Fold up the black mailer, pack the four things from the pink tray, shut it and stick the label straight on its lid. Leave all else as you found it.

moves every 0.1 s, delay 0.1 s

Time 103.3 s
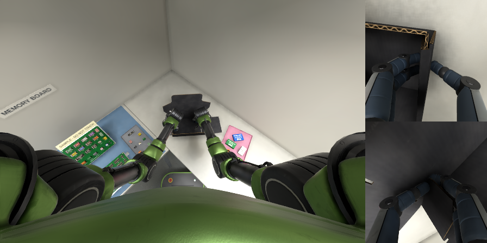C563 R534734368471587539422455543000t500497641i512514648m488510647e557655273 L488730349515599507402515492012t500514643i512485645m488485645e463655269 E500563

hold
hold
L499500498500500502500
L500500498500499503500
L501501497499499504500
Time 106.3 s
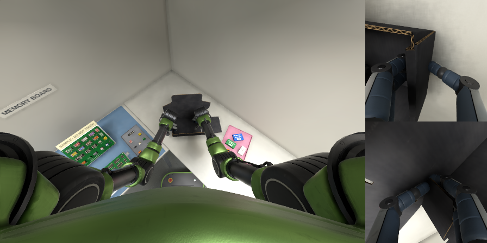C563 R534734368471587539422455543000t500497641i512514648m488510647e557654274 L487731349529595509405529493009t500510641i512484645m488484646e460656266 E500563

L501502497499500503500
L501500497499500504500
L502499497499500504500t500490496i500515494m500516494
L503499497499500504500t500491497i500514495m500514495
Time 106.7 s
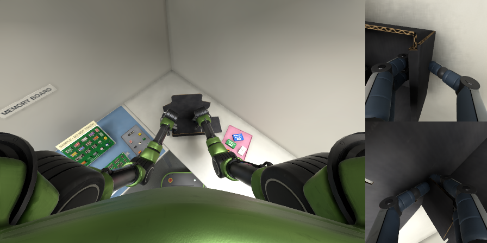C563 R534734368471587539422455543000t500497641i512514648m488510647e557654273 L488730349526596508404527493010t500511641i512484645m488484646e460656266 E500563

L503498497499500505500t500493498i500510497m500510497
L503499498499500505500t500497499i500503499m500503499
L504499499499500506500t500499499i500499500m500499500
L505500500500500507500t500500499i500498500m500498500
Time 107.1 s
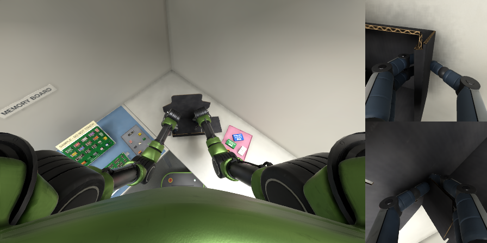C563 R535734368471587539422455543000t500497641i512513647m488510647e557655273 L488730348521598507403521493012t500514643i512484646m488484646e461656267 E500563

L506502500499500509500t500497499i500500499m500500499
L505504500499500510500t500498499i500500499m500499500
L505506500499500510500t500498499i500499500m500498500
L504507500500499509500t500498498i500498500m500498500
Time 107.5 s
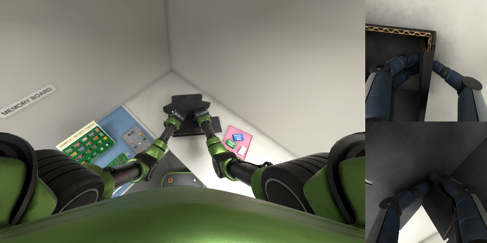C563 R535734368472587539422455543000t500497641i512513647m488510647e557655273 L489730348510599506401511492017t500516643i512482645m488482646e464655270 E500563

L504507500500499508500t500504502i500498501m500499500
L502506500t500500501i500502500m500503499
L500504500500500503500t500494499i500507498m500508498
L497502500t500484494i500513496m500513496
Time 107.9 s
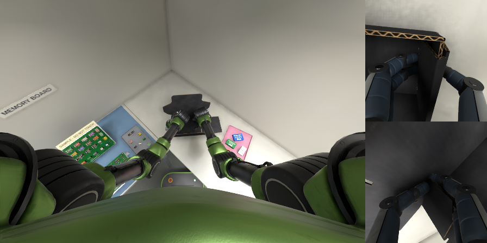C563 R535734368471587539422455543000t500497641i512513647m488510647e557655273 L490732348502600506400502491022t500520644i512481646m488481646e467653273 E500563

L496501499t500479491i500515494m500515495
L496500500i500512496
L498499500t500484493i500510497m500510497
L499498501500500499500t500485494m500509497
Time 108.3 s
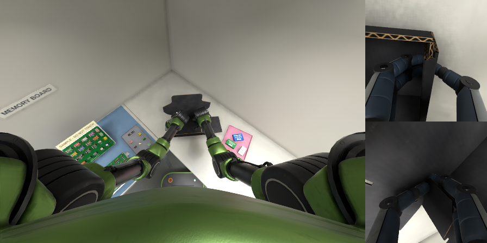C563 R535734368471587539422455543000t500497641i512513647m488510647e557655273 L489733348501600506400502491004t500511641i512489643m488490644e467653273 E500563

L499498500500500498500i500510497m500510497
L498498500500500497500i500511496m500511496
L498498500500500497500t500485493i500512496m500512496
L498498500500501495500m500513495
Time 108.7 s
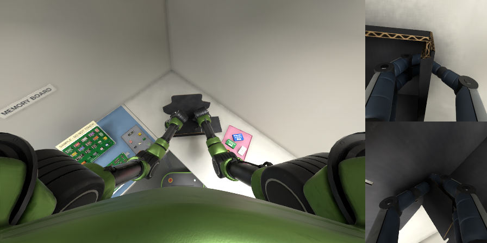C563 R534734368471587539422455543000t500497641i512513647m488510647e557655273 L488733348504600506400504491004t500510642i512489644m488489645e466654272 E500563

L498498500501501493500t500485493i500513495
L498498499501500491500
L498497499501500490500
L498497499501500489500
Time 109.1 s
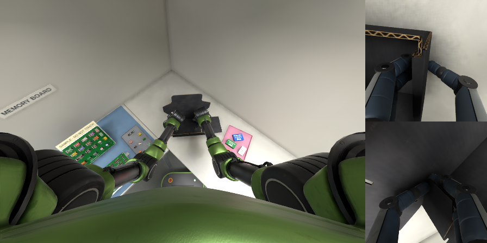C563 R534734368471587539422455543000t500497641i512513647m488510647e557655273 L488733348512599506401513492004t500510642i512489645m488489645e464655270 E500563

L498497499501501489500t500485493i500515494m500515494
L497496499501501488500
L498496500501501489500
L498497499501500492500
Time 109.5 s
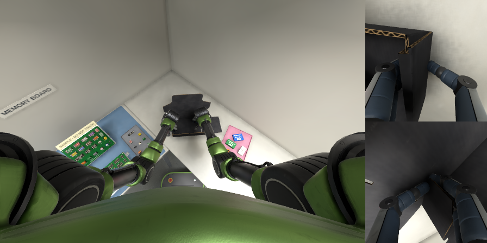C563 R534734368471587539422455543000t500497641i512513647m488510647e557655273 L487732348525596507404526493003t500509642i512488646m488488646e461656266 E500563

hold
hold
Li500517492m500517492
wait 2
R500506498t500503499i500491498m500494498 L500498500500500503500t500488495i500515493m500515493
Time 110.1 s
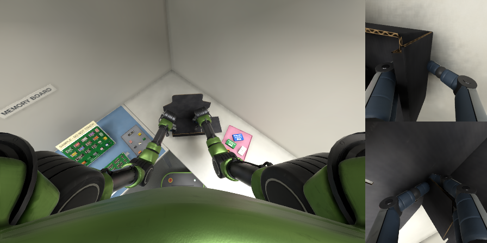C563 R534734368471587539422454543000t500497641i512513647m488510647e557655273 L487732348530595508405531493003t500509642i512488646m488488646e459656265 E500563

R500502500t500501500i500499500m500499500 L501498499499500506500t500490496i500514494m500514494
R500496500t500498500i500501500m500501500 L501499499499500508500t500491496i500513494m500513494
R499488500t500499500 L502500499499500508500t500491496i500512494m500512494
R499475500t500498500i500501499m500501499 L502501498500499508500t500492497m500511495
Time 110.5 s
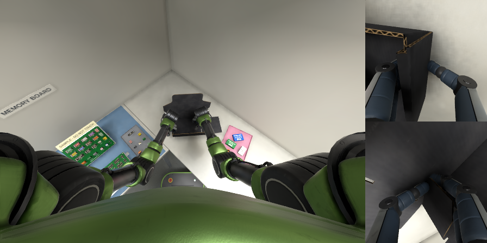C563 R535733367471588538422455544000t500496641i512514648m488511647e557655272 L487731347524597507403524493004t500509642i512488646m488488646e460656265 E500563

R498464500t500501500i500500499m500499500 L502501498500499508500i500511495m500510496
R496454498498497502500t500492501i500506499m500507499 L502501498500500506500i500510495
R489450496496494506500t500491502i500503500 Li500509496m500508497
R470463495496486514500t500485502i500505500m500509499 L500500499m500507497
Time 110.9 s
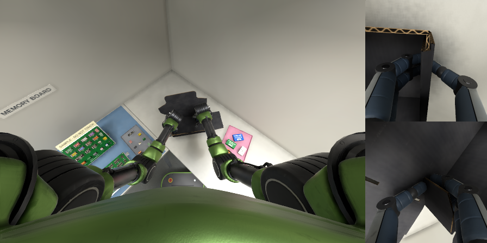C563 R534721367470588537421455543008t500490643i512516647m488515647e557655271 L488732347516599507402516492004t500511644i512489645m488490645e462655267 E500563

R449483494496478521500t500489502m500505500
R433499494499474526500i500503500m500504501
R427504494502473529500t500496501i500504500m500503501
R425506493505475531500m500502500
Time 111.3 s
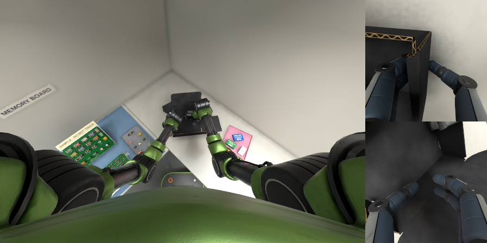C563 R516714365443579523426438526025t500478645i512520647m488521647e557654273 L488732347515599507402516492004t500510643i512489645m488489646e462655267 E500563

R429507492507479530500
R449512493507485523500
R472517495505492515500t500499500
R489518497 L500501499
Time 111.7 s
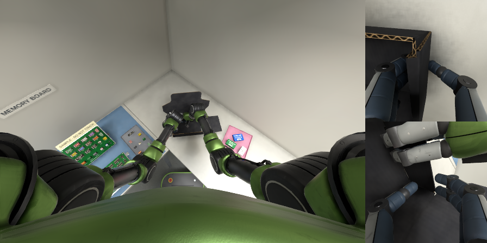C563 R494717363417556510445417506029t500477645i512523647m488523646e555653276 L488732347515599507402516493004t500510643i512489645m488489646e462655267 E500563

R498516499 L500502499500500501500
R501513499 L501503499
R502513499 L501502499500500501500
R502514499500500500500i500495499 L501503499
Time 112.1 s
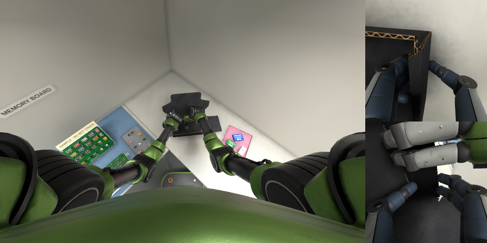C563 R492721363415551510449414503032t500476645i512527647m488525647e554652278 L488733347514599507401515492004t500510643i512489645m488489646e463655268 E500563

R501515499m500495500 L500504499500500501500
R501514499i500488498m500492499
Ri500484497m500488499
Ri500480497m500484498 L501503499499500500500
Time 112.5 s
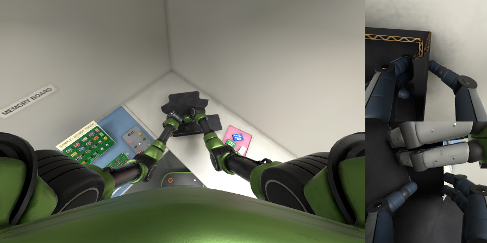C563 R493724364414549510451413502041t500476645i512536648m488534648e554652281 L488733348513599507401514492004t500510643i512489645m488490646e463655270 E500563

Ri500477496m500482497
Ri500474495m500480497
Ri500472494m500478496
Ri500470493m500476495
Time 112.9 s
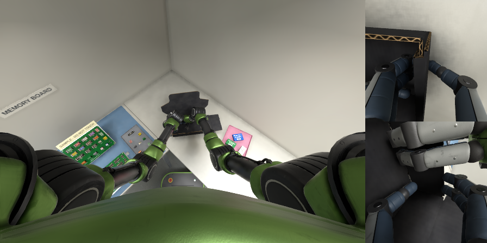C563 R493724364413549510451413502041t500476645i512536648m488533648e554652281 L488733348513599507401514492004t500510643i512489645m488490645e463655270 E500563

Ri500469492m500475494 L500503499
Ri500468491m500474494
Ri500467491m500474494
Ri500467490m500474493 L500503499
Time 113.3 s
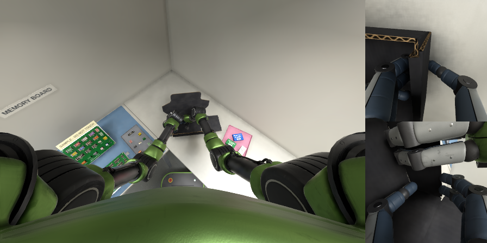C563 R493723364413548510452412502036t500476645i512530647m488528647e554652281 L488733349513599507401514492004t500510643i512489645m488489646e463655271 E500563

Ri500467490m500474493
Ri500467489m500474493
Ri500466489m500474492
Rm500473492
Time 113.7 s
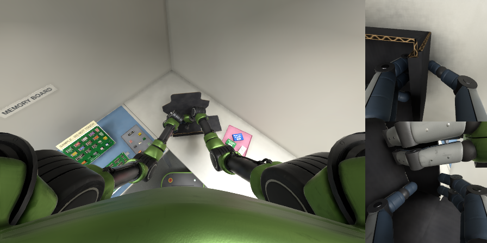C563 R493722365413548510452412501034t500476645i512528647m488526647e554652281 L488733349513599507401514492004t500510643i512489645m488489646e463655271 E500563

Ri500466488
Ri500465487
Rm500473491 L500504499
R501517498i500465487m500473491 L500505499
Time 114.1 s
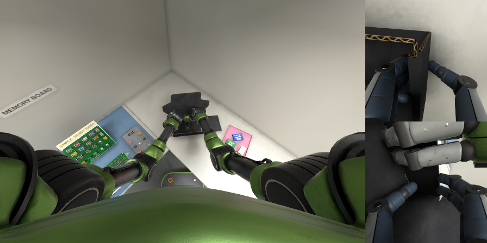C563 R493722365413548510452412501032t500476645i512526647m488525647e554652281 L488733349513599507401514492004t500510643i512488646m488489646e463655271 E500563

R501519498i500465486m500473491 L500506499
R502521498i500464486m500472491 L500508499
R502522498
Ri500463485m500471490
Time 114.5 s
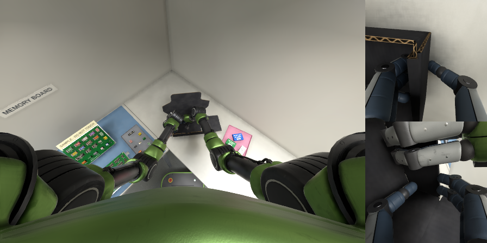C563 R493722365412547511453412501032t500476645i512526647m488525647e554652282 L488733349513599508401514492004t500510643i512488645m488489646e463655272 E500563

hold
Ri500462484m500470489
Ri500461484m500469489
Rm500469488
Ri500461483m500468488
hold
Rm500468487
Ri500460482m500467487
R500518497 Lt500489495i500512495m500509497
R497510497497499494500m500467486 L500506499499500501500t500486494i500514494m500512496
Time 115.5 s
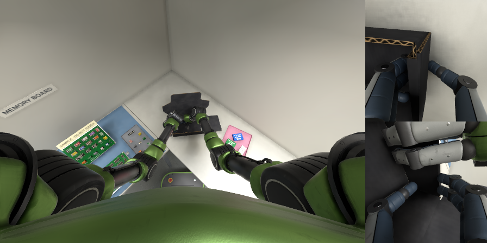C563 R493723365412547511453412501033t500476645i512526647m488526647e554652282 L488734350513599507401514492004t500510643i512488645m488489646e463655272 E500563

R495499496497497494500m500466486 L501506499499499502500t500488495i500513495m500510496
R499483497 L501504498499498502500t500492497i500510496m500507497
R508470496498496495500i500482493m500485495 L501502498499498503500t500495498i500506498m500504498
R523466493500492496500t500502500i500492497m500499500 L501499497500498503500t500498499i500502499m500502499
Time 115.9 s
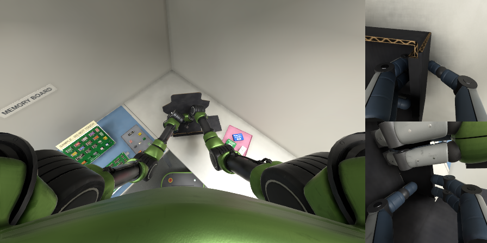C563 R492720364413548508452412501022t500476645i512516645m488515645e554652281 L488733349512599507401513491004t500510642i512488645m488489646e464655271 E500563

R535466490502488497500t500503500i500513507m500517508 L501496497500498503500t500501500i500499500m500499500
R545479483501485497500i500518508m500517507 L501492497500498502500t500502500i500497500m500498500
R550489479500485496500t500503500i500514506 L501488498t500501500i500499500m500499500
R551497476499486495500i500509503 L500482498501499498500t500501500i500499500m500499500
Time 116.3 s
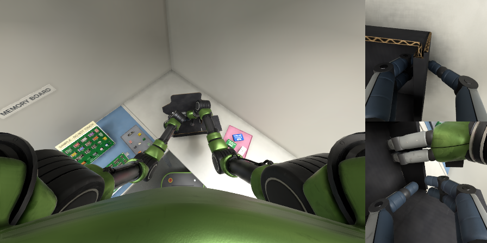C563 R502709360415553498447415495015t500479645i512509643m488512645e557653275 L488732346509599506401510488008t500511643i512487645m488487646e464655269 E500563

R551500476498487495500t500503500i500503502m500501501 L500476499501499496500t500504500i500496500m500496500
R551500476497488495500t500502499i500499500m500498500 L499466499501500494500t500512502i500491501m500489500
R551500475497489495500t500502500i500498500m500498500 L500458499501501494500t500508502i500495501m500494500
R552500475497490495500t500503499m500497499 L501458500501507494500t500510502i500492501m500492500
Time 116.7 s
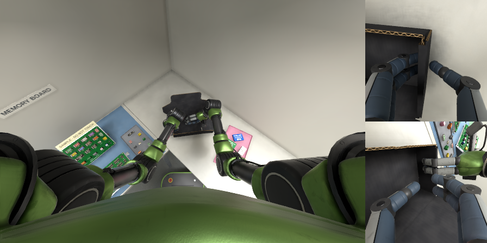C563 R520708352419557484444418488019t500481645i512517646m488517646e561655273 L488724347512599507402513487016t500516643i512483646m488483646e463655267 E500563

R551501474497491495500t500508497i500494498m500494498 L505463502500515494500
R551503474497492495500t500499500i500500501m500499500 L512474507500526495500t500506501i500495500m500495500
R550506474498493495500t500504499i500496499m500496499 L520484511501535496500i500496500m500496500
R550512476499494494500t500498502i500500501m500500501 L523495513503540498500t500503500
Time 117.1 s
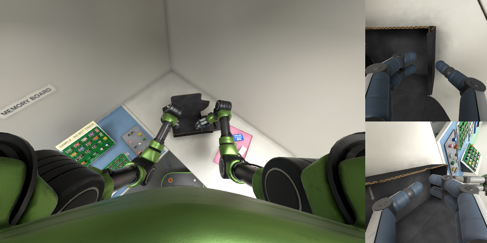C563 R538709343425561474441421484009t500486643i512513645m488513645e564656269 L490711348520598505402520502033t500525645i512476647m488475646e461656265 E500563

R548519477500495494500t500501502i500497501m500498501 L522504511505542499500t500502500i500498500m500498500
R545526479502497494500t500501502i500498501 L518512510507543500500
R541532482504498494500t500503501i500497501m500497501 L514518509508543500500t500502500i500498500m500499500
R531540486506500495500t500503499i500497499m500498499 L512524508510543501500m500499500
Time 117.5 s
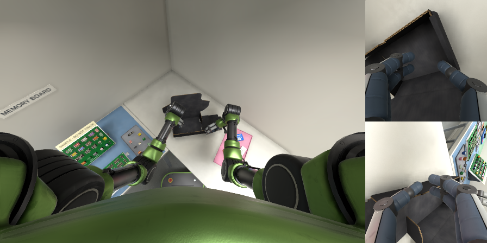C563 R554714336431565469437424481009t500485645i512512647m488512646e566656265 L498712352523597498415521549038t500528645i512473647m488473646e462656266 E500563

R520543492508502497500t500508496i500493497m500493497 L511528507512542502500m500498500
R510533496t500503499i500497499m500498499 L509531506512539503500m500499500
R503518498t500506498i500495498m500496499 L506532504512534503500
Rt500507497i500494498m500495498 L503534501509522502500
